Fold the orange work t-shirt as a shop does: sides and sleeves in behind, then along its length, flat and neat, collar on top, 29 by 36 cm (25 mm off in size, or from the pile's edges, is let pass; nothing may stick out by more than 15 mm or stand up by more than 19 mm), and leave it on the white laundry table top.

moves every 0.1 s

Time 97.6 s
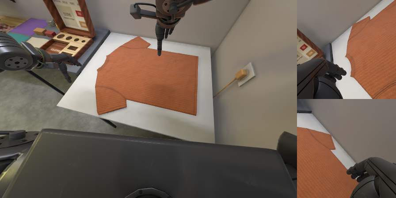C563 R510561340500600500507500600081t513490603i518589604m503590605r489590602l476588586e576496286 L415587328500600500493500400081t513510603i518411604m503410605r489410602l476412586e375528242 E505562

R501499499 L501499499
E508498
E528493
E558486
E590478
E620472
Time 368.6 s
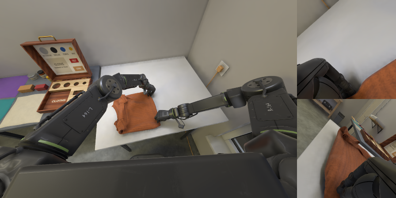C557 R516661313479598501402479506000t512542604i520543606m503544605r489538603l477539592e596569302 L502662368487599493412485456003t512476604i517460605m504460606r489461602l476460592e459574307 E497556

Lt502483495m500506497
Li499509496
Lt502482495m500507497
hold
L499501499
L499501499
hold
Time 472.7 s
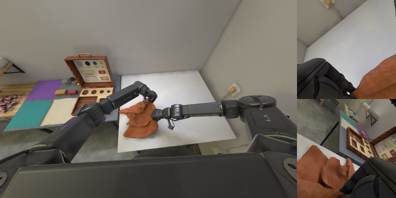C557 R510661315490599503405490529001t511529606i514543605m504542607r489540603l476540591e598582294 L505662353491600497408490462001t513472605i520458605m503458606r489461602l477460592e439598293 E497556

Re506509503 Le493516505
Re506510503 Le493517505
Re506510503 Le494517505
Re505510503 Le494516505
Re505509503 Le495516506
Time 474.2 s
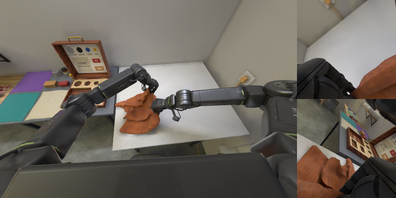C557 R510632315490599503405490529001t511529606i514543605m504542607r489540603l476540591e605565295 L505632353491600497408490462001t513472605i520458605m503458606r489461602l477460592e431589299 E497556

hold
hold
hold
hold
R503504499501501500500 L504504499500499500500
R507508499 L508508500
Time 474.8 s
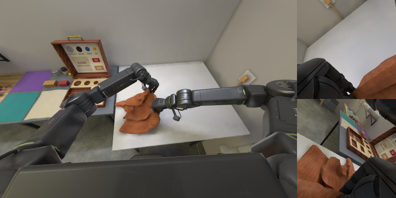C557 R510632316490599503405490529001t511529606i514543605m504542607r489540603l476540591e605565295 L506632353491600497408490461001t513472605i520458605m503458606r489461602l477460592e431589299 E497556

R512512500500502500500 L512512500499499501500
R515514500500502500500 L515515501499499501500
R518517500500502501500 L517517500500498501500
R519519500501502501500e507500492 L518519501
R520520501e507498493 L520520501500498500500
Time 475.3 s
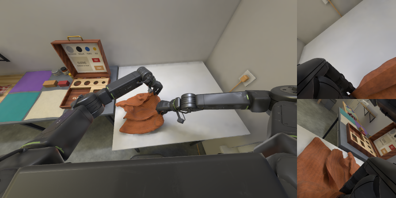C557 R517639316489599504406489531001t511529606i514543605m504542607r489540603l476540591e609566291 L513639353490599495409489459001t513472605i520458605m503458606r489461602l477460592e438590300 E497556

R520521501501503500500e506498494 L520521501500498501500
R521522501500503500500e506502492 L521522501500498501500
R521523501500503501500 L520522501500498501500
R520523501500502501500 L520522501e530499501
R519522501501502501500 L519522501500499501500e530495501
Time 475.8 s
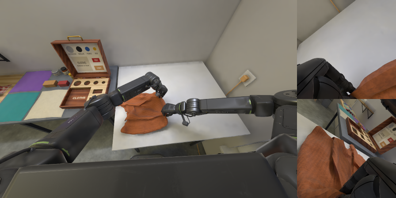C557 R526649318488599504407487535001t511529606i514542605m504542607r489540603l476540591e611567288 L522649354488599494411487457001t513472605i520458605m503458606r489461602l477460592e450592299 E497556

R518522500501503501500 L518522501500500501500e531492502
R517520501 L516520501500500501500e532492501
R515519500501502501500 L515518501500500501500e532492499
R514517500501502501500 L513516500e533495497
R512515500 L511514500e533496495
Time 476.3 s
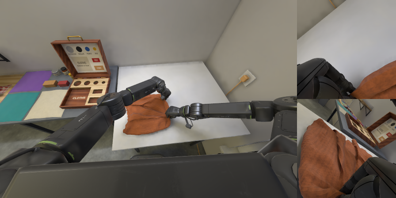C557 R533657318486599506408485537001t510529606i514542605m504542607r489541603l476540591e613570284 L529658355487599493411485457001t513472605i520458605m503458606r489461602l477460592e463589299 E497556

R510512500500502500500 L509512500500500500500e530495494
R506508499
hold
hold
L499499499
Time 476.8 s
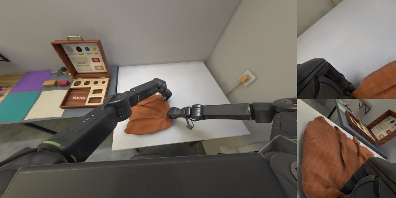C557 R535660319487599506409485538001t510529606i514542605m504542607r489541603l476540591e613571284 L531660356487599493411485458001t513472605i520458605m503458606r489461602l477460592e469588298 E497556

hold
hold
hold
R499500499
Rt504518494i503492497m500496497r500501499l499503501 Lt501484494i497507497m500502498r500498501l499497500
Rt503505497i503502500m499507499r500507500l499511502 Lt500496498i499495501m500492500r500493500l498491501
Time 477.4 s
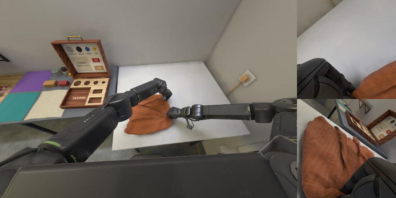C557 R535660319487599506409485538001t510529606i514542605m504542607r489541603l476540591e613571284 L531660356487599493411485457001t513472605i520458605m503458606r489461602l477460592e470588298 E497556

Rt502493499i503514500m499514499r500514499l499516501 Lt500506499i499486500m500488500r499482501l498483500
Rt501490499i500516500r500515499l501514500 Lt500510500i499484500m501485500r499484500l500484500
Rt501489500i500516499m500511499r501512499 Lt499511500i499485499r501488500l501490499
Rt500494500i500507500m500505499r501506499l501506499 Lt499505500i499494499l501494499
Rt500499500i500501500
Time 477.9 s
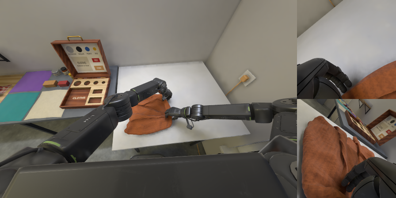C557 R535660319487599506409485539026t513520605i517559605m503558606r489559602l476557592e613572283 L531660356487599493411485457026t513480604i517441606m504442606r489443603l476442592e470588298 E497556

Ll501498500
hold
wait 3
R498499499 L498499498
L497498497
hold
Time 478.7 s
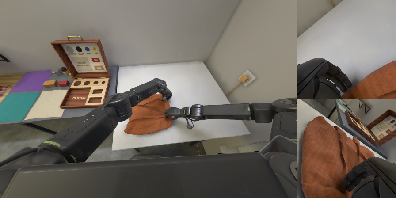C557 R535660319487599506409485539026t513520605i517559606m503559605r490559602l476560592e613572284 L531660356487599493411485458027t512480604i517441605m504441606r490442603l477439592e469588298 E497556

hold
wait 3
L499499498
hold
R499496499 L499496498
R499492499 L499491498500499500500
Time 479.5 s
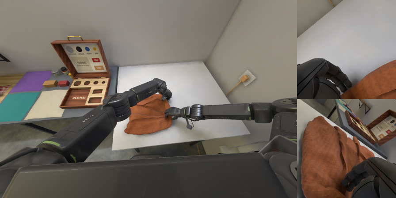C557 R535660319487599506409485539026t513520605i517559606m503559605r490559602l476560592e613571284 L531660356487599493411485457027t512480604i517441605m504441606r490442603l477439592e468588298 E497556

R499487499 L498486498
R500483499500500499500 L497484498501498499500
R500481498 L497482498
R500480498499500498500 L496481498501498498500
R500480498 L496480497501498498500
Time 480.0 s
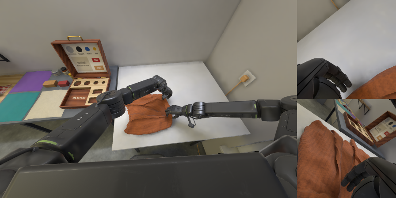C557 R536654319487599506409486539026t513520605i517559606m503559605r490559602l476560592e615566283 L531654355488599494411486456027t512480604i517441605m504441606r490442603l477439592e462587301 E497556

R500480498499500498500 L495480497501498498500
R500483497499500498500 L495481496501498498500e484501502
R500486497499499498500e499483505 L494482497501498498500e486507498
R500489497499500498500e499486505 L491483496501498498500e486516493
R500491497e499489503 L486484496501497498500e485523489
